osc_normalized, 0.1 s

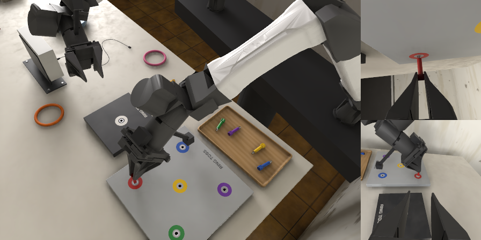R 613 -62 967, 8 93 -36, 99 -5 10, 36. L 624 161 854, 79 14 -59, -16 99 2, 11. Camera 687 411 1406, -34 -48 -81, -85 53 4

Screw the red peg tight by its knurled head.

[0.000, 0.000, 0.000, 0.000, 0.000, 0.000, 0.05, 0.000, 0.004, 0.000, -0.002, -0.003, -0.183, 0.84]
